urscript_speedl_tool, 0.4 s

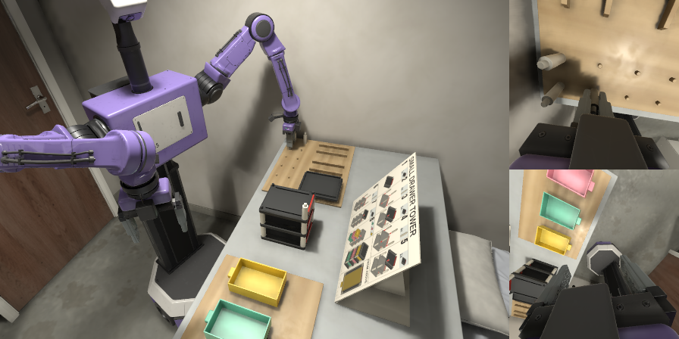R -244 494 432, 0 100 0, -97 0 -24, 94. L 119 780 1183, 0 100 0, -37 0 -93, 16. Base. Camera 821, -4 62 79, 100 7 0

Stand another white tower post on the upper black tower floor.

speedl(in_tool([0.000, 0.000, 0.000, 0.00, 0.00, 0.00]), a=5) # right
rq_move(0) # right
speedl(in_tool([0.003, 0.007, -0.048, 0.00, 0.00, 0.00]), a=5) # left
rq_move(255) # left
set_base([0.000, 0.000, 0.000])
